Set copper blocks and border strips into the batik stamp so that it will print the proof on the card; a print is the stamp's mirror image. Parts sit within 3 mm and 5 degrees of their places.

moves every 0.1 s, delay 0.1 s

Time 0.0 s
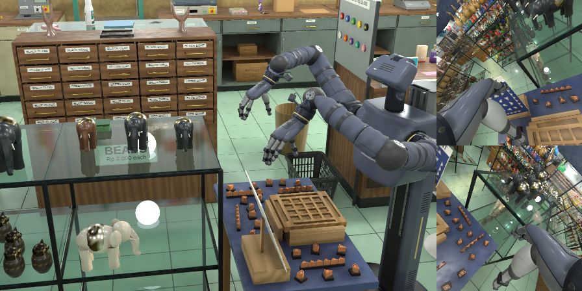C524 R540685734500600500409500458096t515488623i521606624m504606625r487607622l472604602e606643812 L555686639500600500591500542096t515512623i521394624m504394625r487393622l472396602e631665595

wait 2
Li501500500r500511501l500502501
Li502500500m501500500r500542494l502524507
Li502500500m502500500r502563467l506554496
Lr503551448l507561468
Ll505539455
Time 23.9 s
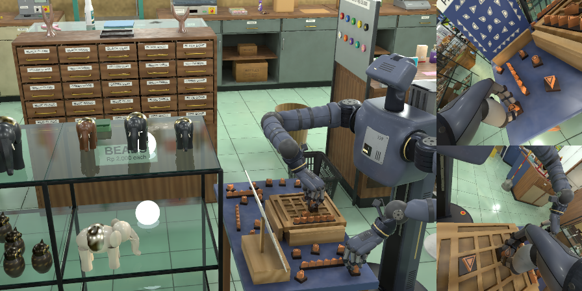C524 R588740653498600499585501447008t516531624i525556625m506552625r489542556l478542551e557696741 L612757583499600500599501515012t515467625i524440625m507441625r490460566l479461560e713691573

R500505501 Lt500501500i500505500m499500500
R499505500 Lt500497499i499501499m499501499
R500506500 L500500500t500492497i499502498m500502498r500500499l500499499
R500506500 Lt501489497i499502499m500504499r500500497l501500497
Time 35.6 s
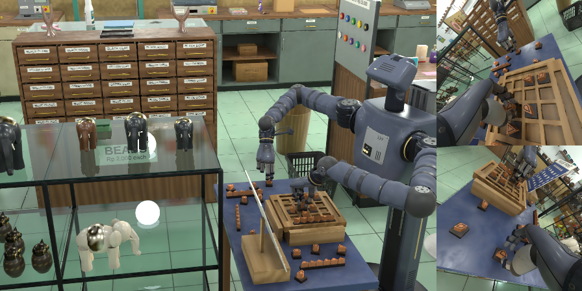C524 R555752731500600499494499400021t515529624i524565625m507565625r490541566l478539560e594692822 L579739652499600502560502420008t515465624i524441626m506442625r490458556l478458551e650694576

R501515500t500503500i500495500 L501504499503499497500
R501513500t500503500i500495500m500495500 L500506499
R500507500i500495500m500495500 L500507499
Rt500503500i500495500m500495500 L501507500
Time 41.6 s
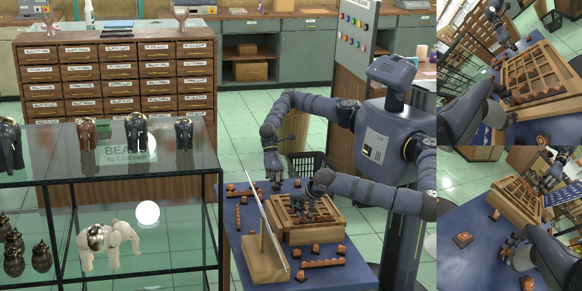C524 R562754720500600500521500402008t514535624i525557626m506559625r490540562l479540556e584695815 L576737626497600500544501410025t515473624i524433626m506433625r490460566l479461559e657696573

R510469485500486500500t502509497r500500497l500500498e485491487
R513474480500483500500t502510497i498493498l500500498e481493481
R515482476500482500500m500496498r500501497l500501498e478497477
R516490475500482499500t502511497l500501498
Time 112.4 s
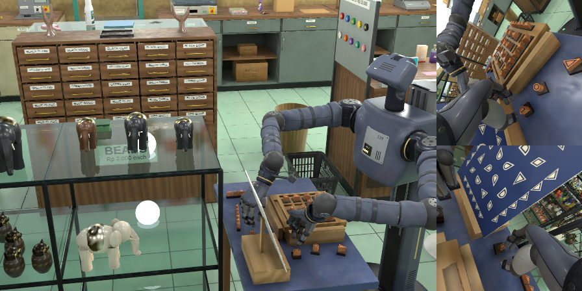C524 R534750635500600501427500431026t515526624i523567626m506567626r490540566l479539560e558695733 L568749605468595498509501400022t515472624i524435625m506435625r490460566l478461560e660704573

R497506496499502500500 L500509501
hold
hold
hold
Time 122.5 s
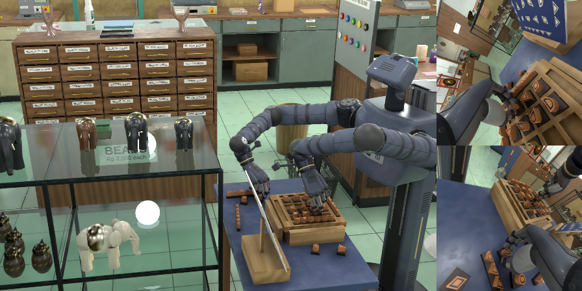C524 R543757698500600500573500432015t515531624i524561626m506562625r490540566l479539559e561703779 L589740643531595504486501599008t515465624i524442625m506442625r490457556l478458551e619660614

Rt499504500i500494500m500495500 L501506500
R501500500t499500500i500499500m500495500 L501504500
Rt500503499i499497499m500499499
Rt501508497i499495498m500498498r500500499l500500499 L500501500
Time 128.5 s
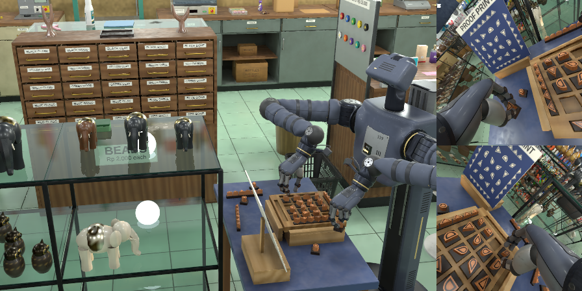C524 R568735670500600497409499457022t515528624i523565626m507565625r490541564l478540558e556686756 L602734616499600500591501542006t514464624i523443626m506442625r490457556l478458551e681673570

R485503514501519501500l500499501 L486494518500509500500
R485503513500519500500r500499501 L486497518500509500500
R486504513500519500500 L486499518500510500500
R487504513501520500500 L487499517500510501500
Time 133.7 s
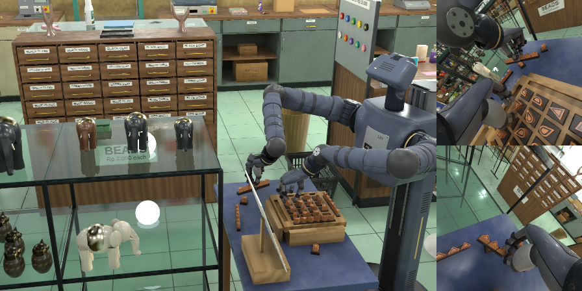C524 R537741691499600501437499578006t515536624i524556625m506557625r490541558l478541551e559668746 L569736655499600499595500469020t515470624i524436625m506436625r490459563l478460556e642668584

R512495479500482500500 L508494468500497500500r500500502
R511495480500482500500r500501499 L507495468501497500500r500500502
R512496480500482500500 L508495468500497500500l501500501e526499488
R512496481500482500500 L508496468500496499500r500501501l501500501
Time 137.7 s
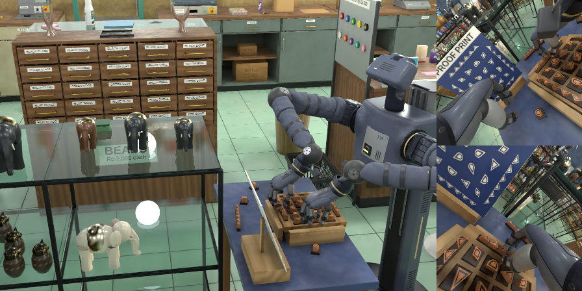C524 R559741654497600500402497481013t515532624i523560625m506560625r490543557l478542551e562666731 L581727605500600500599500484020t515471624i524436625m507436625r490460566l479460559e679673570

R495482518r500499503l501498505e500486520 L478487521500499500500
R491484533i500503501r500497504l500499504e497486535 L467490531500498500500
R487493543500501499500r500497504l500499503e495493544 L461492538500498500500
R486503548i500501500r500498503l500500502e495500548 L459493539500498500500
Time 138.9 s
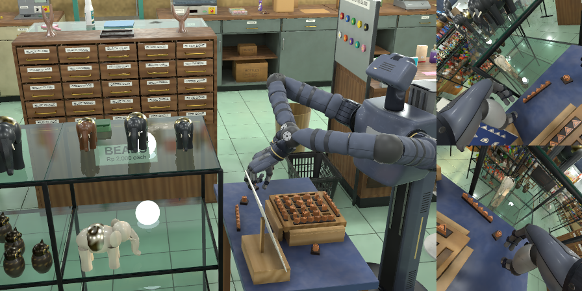C524 R543742708499600499401499485021t515528624i523565625m506565625r490540566l478540559e567669789 L533717649501600501600499495020t515471624i524436625m507436625r490460566l479460559e625661603

R488515543e520527545 L467514532499497501500e470512538
R489520537 L473531525499497501500e475519531
R493520523 L482545515500498501500e481523521
R498516508e503512505 L489552507500498501500
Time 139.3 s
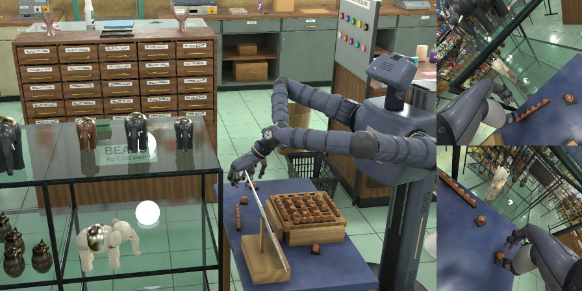C524 R539750723500600499401500485021t515528624i523565625m506565625r490540566l478540559e575679804 L521729661501600500600499499020t515471624i524436625m507436625r490460566l479460559e613669617

R500509501e500508501 L495553502500498501500
L498549501
R500500500 L499537501500499500500
L500523501
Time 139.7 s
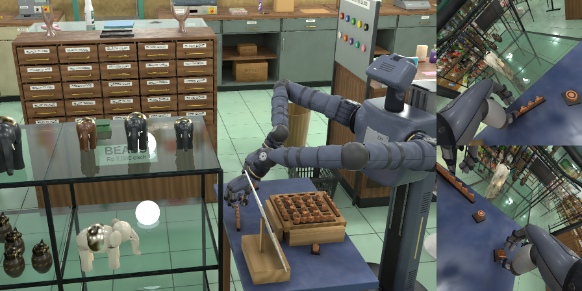C524 R539752724500600500401500485021t515528624i523565625m506565625r490540566l478540559e575681805 L520749662500600500600500501020t515471624i524436625m507436625r490460566l479460559e610679620

L501511500
hold
hold
hold
L499508499t500495500i500504500m500505500
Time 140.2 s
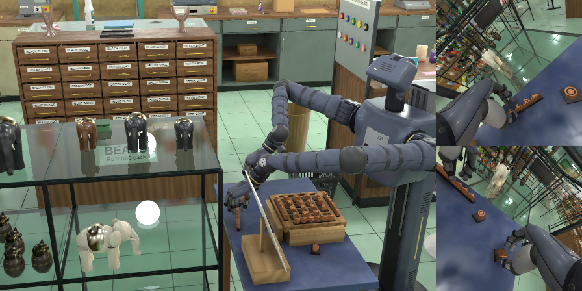C524 R539752724500600500401500485021t515528624i523565625m506565625r490540566l478540559e575681805 L520752662500600500600500501020t515471624i524436625m507436625r490460566l479460559e610681620

L499516498
L500514498t500495500i500505500m500505500
L500507499t500496500i500505500m500505500
Lt500496500i500505500m500505500e499498502
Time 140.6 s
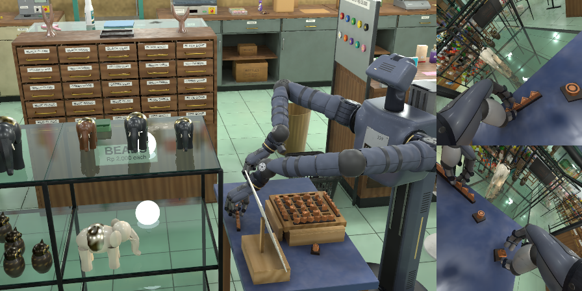C524 R539752724500600500401500485021t515528624i523565625m506565625r490540566l478540559e575681805 L520757662500600500600500501010t515466624i524440625m507441625r490460566l479460559e609684621

Lt500499500i500505500m500505500
Lt500497499i500501499m500501499
Lt501492497i499502498m499502498r500500499
L501499500t501487496i499503499m499503498r500500497l500500497
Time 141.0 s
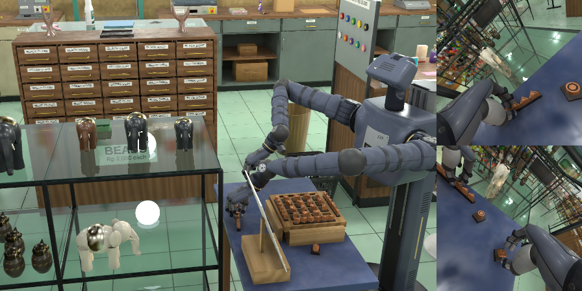C524 R539752724500600500401500485021t515528624i523565625m506565625r490540566l478540559e575680805 L520757662500600500600500501007t515466625i524443625m507444625r490460566l479460559e609683621

L501497500i499505499m499505498
L500490500500501501500r500500497
L501481500500503501500i499506498m500506497r500500497l501499498
L503469500500508500500r500500497l501499498
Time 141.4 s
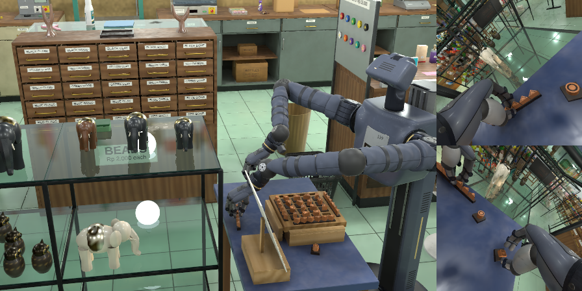C524 R539752724500600500401500485021t515528624i523565625m506565625r490540566l478540559e575680805 L520755662499600500600501500006t515463624i524443626m506443625r490460562l479460556e610681620

L505460502500514500500r500500497l501499498
L510460503500517500500r500500497l500500498
L516466505500519500500e511486483
L522475507501519500500r500499498l500500498e512490481
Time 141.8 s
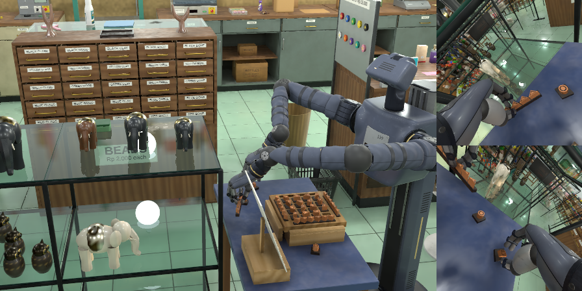C524 R539752724500600500401500485021t515528624i523565625m506565625r490540566l478540559e575680805 L523739663499600500598501480005t515464624i523443625m507444625r491460559l479459553e614675613

L525483509501519500500e512495481
L528492509500519500500
L529497509500519500500m499505498r499499499l500499499
L529500509500518499500
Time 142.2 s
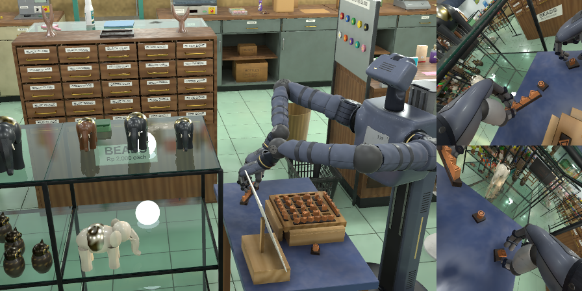C524 R539752724500600500401500485021t515528624i523565625m506565625r490540566l478540559e575680805 L534733666498600500588501452005t515464624i523443625m507444625r491459557l479459552e619674605

L528500510501518499500
L528501510501519500500r500499499
L528501509500519500500e507508489
L528500509500519500500e506506491
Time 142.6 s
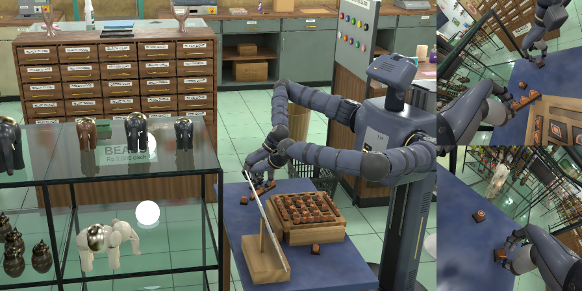C524 R539752724500600500401500485021t515528624i523565625m506565625r490540566l478540559e575680805 L546733671498600501571502430005t515464624i523443625m506443625r490458556l478458551e623678599

L529500510501519499500e506506492
L530500511501519499500e505507493
L531500510500518500500e505508493
L533499511500518500500e505508493
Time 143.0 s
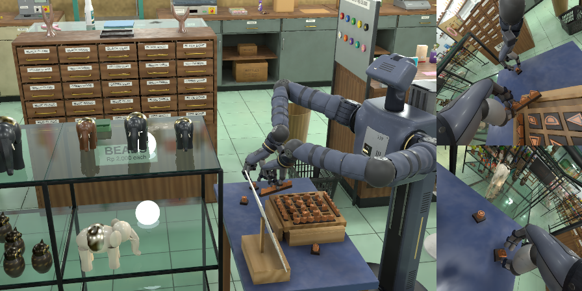C524 R539752724500600500401500485021t515528624i523565625m506565625r490540566l478540559e575680805 L559733675499600502549502413005t515464624i523443625m506443625r490458556l478458551e625681595

L535501511500519499500e504507495
L536505512501518499500
L535510512500516500500
L524513508500511500500
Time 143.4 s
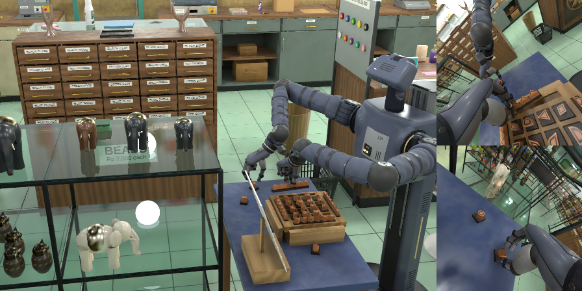C524 R539752724500600500401500485021t515528624i523565625m506565625r490540566l478540559e575681805 L574734680499600502524502403005t515464624i523443625m506443625r490458556l478458551e627684593

L510514504500505499500
L503510501500502499500
hold
L500500500
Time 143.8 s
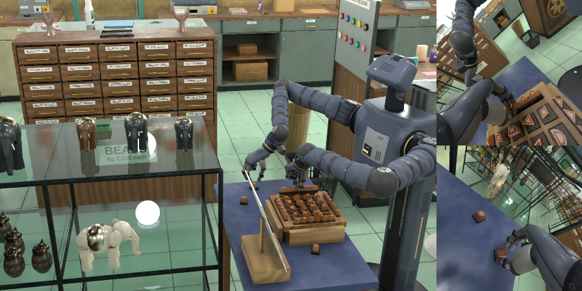C524 R539752724500600500401500485021t515528624i523565625m506565625r490540566l478540559e575681805 L579739681500600502516502401005t515464624i523443625m506443625r490458556l478458551e627687593

hold
R500501500t500504500i500497500m500496500 L500500500501500500500
R500508500t500505500i500496500m500495500 L500500499502500500500
R501515500t500505500i500496500m500495500 L500501497503500499500
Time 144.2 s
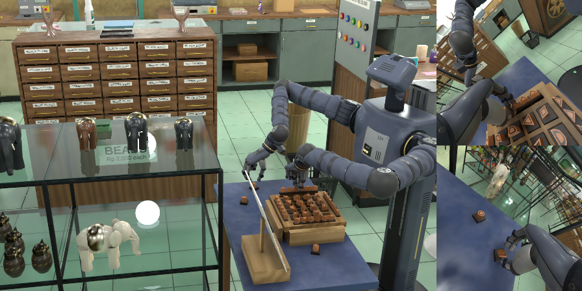C524 R539753724500600500401499485018t515530624i523563625m506563625r490540566l478540559e575681804 L579739682500600503516503401005t515464624i523443625m506443625r490458556l478458551e627688592

R501513500t500505500i500496500m500495500 L500503498503500499500
R500507500t500504500i500496500m500495500 L500504500
R500502500t500505500i500496500m500495500 L501504501
Rt500499500i500501500m500494500 L501504500
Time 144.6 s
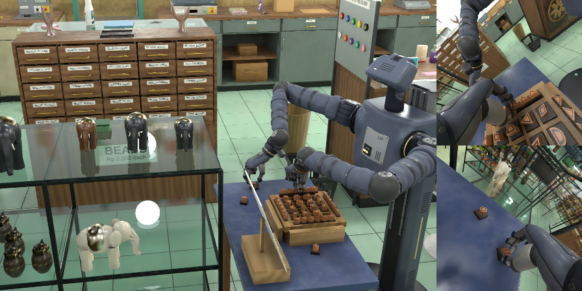C524 R539757724500600500401499485008t515535625i524559626m506557626r490540566l478540559e574682804 L579740681500600506516506401005t515464624i523443625m506443625r490458556l478458551e628690592

Rt500503499i500499499m500499499 L500504500
Rt501507498i499496499m500498498r500501499 L498504499
Rt501511497i499495499r500500497l501500497 L499504500
Rt501509497m500498499 L500503500
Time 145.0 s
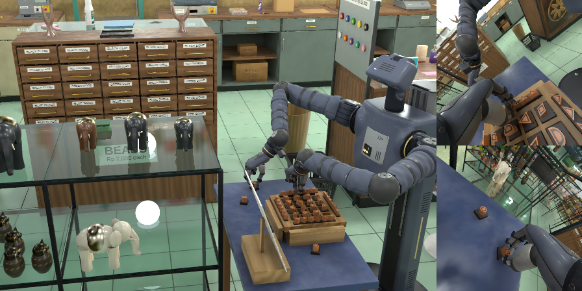C524 R539757724500600500401500485006t515536625i524559626m507555625r490540565l478540559e574682804 L579742681501600506516506401005t515464624i523443625m506443625r490458556l478458551e628691592

Rt501509497i499494498m499497499r500500497 L500502500
Rr500500497l500500498 L500501500
Rr500500497l500500498
Rm500498499r500500497l500501498
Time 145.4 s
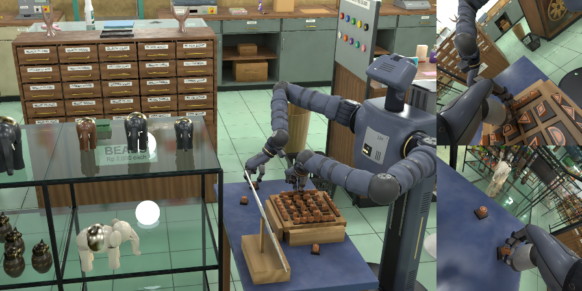C524 R539757724500600500401499485004t515537624i524559626m506554625r490540561l479540555e574682804 L579743681500600506516506401005t515463624i523443625m506443625r490458556l478458551e628692592

R500499500t501509497i499493498r500500497l501501498 Lt500493497i499504498m500504498r500499500
R500492500l500501498 L500500500t500498499i500501499m500501499
R501481499500499500500r500501498l500501498 L500499500t500501500i500499500m500499500r500501500
R503467496500496500500 L500498500t500502500i500498500m500498500r500501500
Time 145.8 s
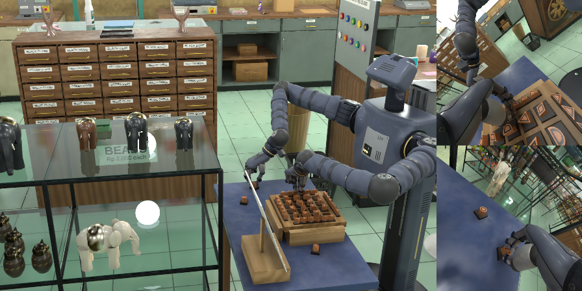C524 R539755724500600500401500485004t515537624i524559626m506554625r491540558l479541553e575682805 L579743681501600506516506401006t515464624i523443625m506443625r490457556l478458551e628692592

R507457491500492500500t502510497m500497499l500501498e506484503 L500497500t500503500i500496500m500497500
R515460481500490500500r499501499 L500492500t500504500i500495500m500496500
R523469471500489500500 L501486497t500504500i500495500m500495500r500500503l500500503
R528482464501487500500i498492497r499501499 L504481486r500501504l500501503e510488491
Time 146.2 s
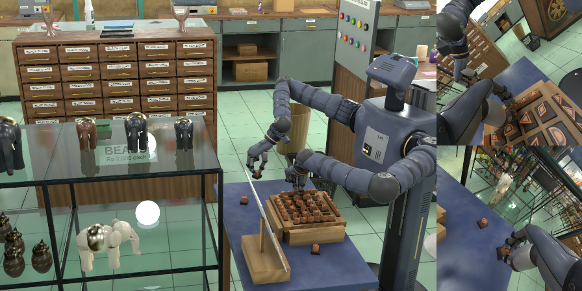C524 R544739718499600499403499474004t515537624i524559626m506554625r490541557l478542551e575675803 L579740681500600506516506401014t515468624i523438625m506439625r490458556l478458551e628690592

R531491460501486500500r500502499 L508479473499499500500r500501507l501502506
R532495459500486500500t502511497 L510482463499498500500
R532496459499485500500e485485465 L512485458r500500504l500500503
R532496459499485500500 L512487457499498500500l500500502
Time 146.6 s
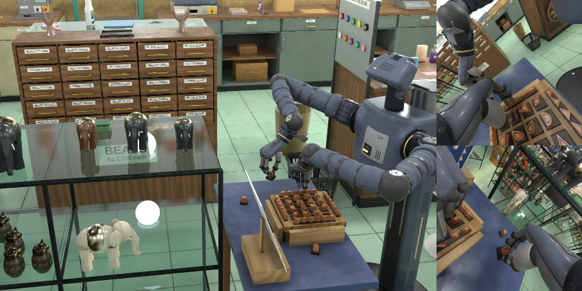C524 R557735701499600500411499454004t515537624i524559626m506554625r490543556l478542550e567668789 L582732669500600505517505402019t515470624i523436625m506436625r490460563l479460557e639686583

R532496460499485500500 L512487458r500500502e532494481
R531496460500484500500 L511487457499498500500
R531496460500484500500 L511488457498498499500l500501501
R531496460499485500500 L512488458498498499500
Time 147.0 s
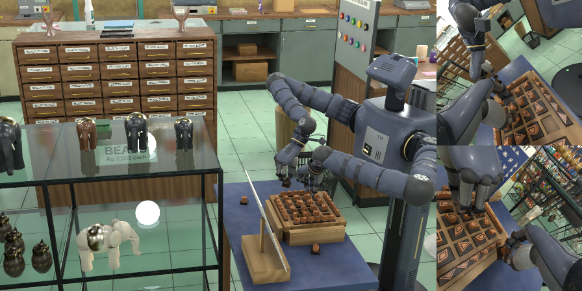C524 R571733683499600500424499435004t515537624i524559626m506554625r490543556l478542550e562664771 L587727650499600504520504402019t515470624i523436625m506436625r490460566l479460559e653685575

R532496460499485500500e496492457 L511487458499498500500
R532496460499485500500e499491456 L511488457499498500500
R532496460499486500500e501494455 L512487457499498500500
R532496459499487500500e503497454 L512487457499498499500
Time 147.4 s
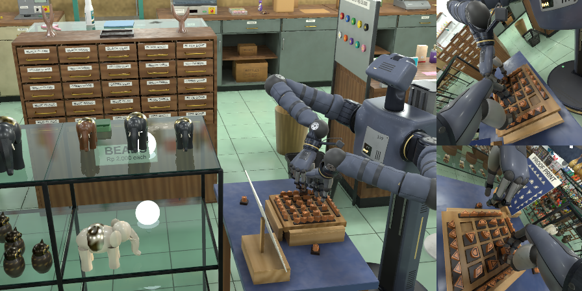C524 R584731665498600499441498420004t515537624i524559626m506554625r490543556l478542550e561661751 L592721631499600502523502403019t515470624i523436625m506436625r490460566l478461559e666684571

R531499460500488500500e505499454 L511488458499498499500
R528508464500490500500e505505457 L510489460
R524517470499491500500e504512463 L510489464499499500500
R514520482499494500500e501514477 L507492474
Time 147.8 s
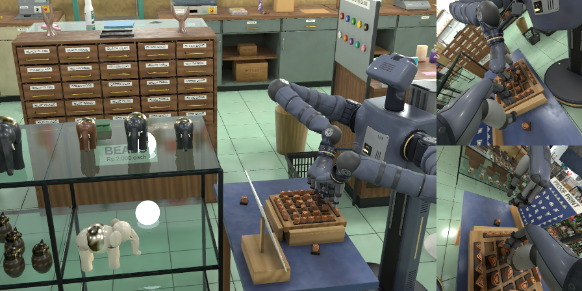C524 R597733649498600499455498411004t515537624i524559626m506554625r490543556l478542550e563663732 L597716613499600501526502403019t515470624i523436625m506436625r490460566l478461559e675684569

R505517494e499512489 L504495485
R500510500e498508497 L502497494499500499500
Re498503501
L500500500
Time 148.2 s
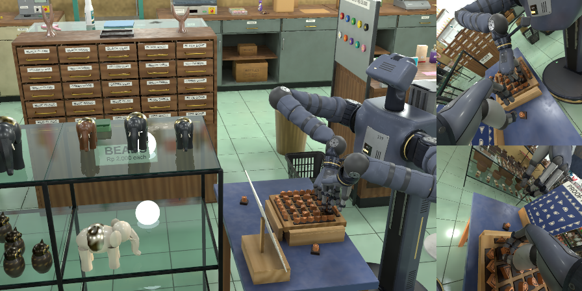C524 R600739645499600498458498409004t515537624i524559626m506554625r490543556l478542550e563666729 L599714607500600500526500403019t515470624i523436625m506436625r490460566l478461559e677683569

R500500500
R500500501500499500500
R499502501498497499500
R498503502497495498500
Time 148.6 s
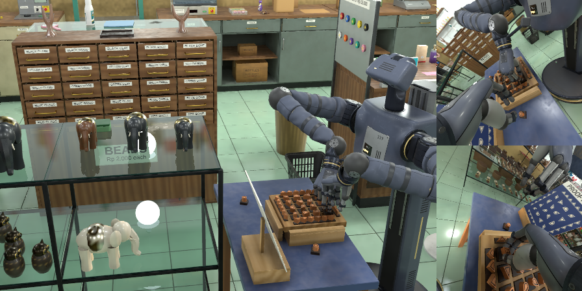C524 R600739645499600498460498409004t515537624i524559626m506554625r490543556l478542550e562667730 L599714607500600500526500403019t515470624i523436625m506436625r490460566l478461559e676683569

R498505501
R499507500499499499500
R500508500
R500506500
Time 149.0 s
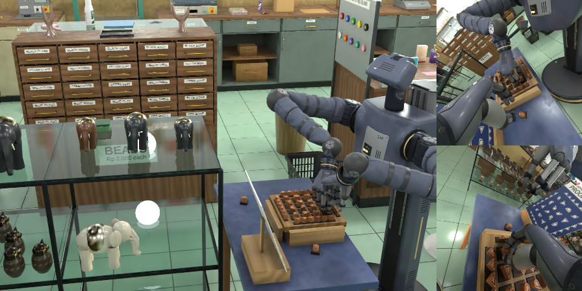C524 R599742645501600495463496407004t515537624i524559626m506554625r490543556l478542550e561670732 L599714607500600500526500403019t515470624i523436625m506436625r490460566l478461559e676683569

R500503501i498491497m500499499
hold
R500501500
hold
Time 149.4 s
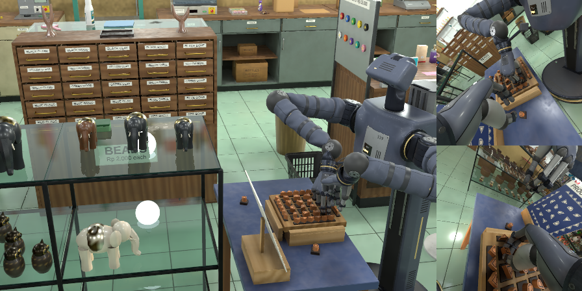C524 R599743646501600495463496407004t515537624i524559626m506554625r490543556l478542550e561671732 L599714607500600500526500403019t515470624i523436625m506436625r490460566l478461559e676683569

Rt502508498i499493498
R500500500t501503499i500498499m500499500
R500499500t500499500i500501500m500501500
Rt500498500i500502500m500502500
Rt500497500i499503500m500504500
Rt500496500i500504500m500505500
R500497500t500496500m500506500r500498504l500498504
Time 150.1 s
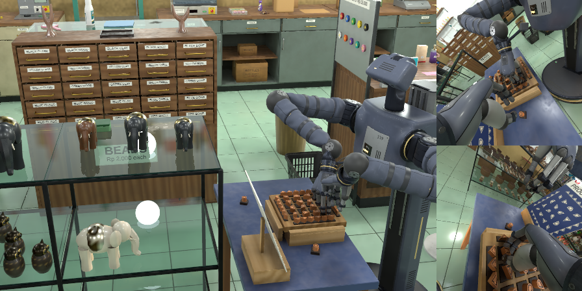C524 R599743645501600495463496407010t514534624i523562626m506557625r490543556l478542550e561670732 L599714607500600500526500403019t515470624i523436625m506436625r490460566l478461559e676683569

R500490501i500500499l500499503
R498482504i500499500r500498507l501498506e503484507
R490478518i500499500r500500504l500499502
R481478534501500500500m500501500r500500504l500500502
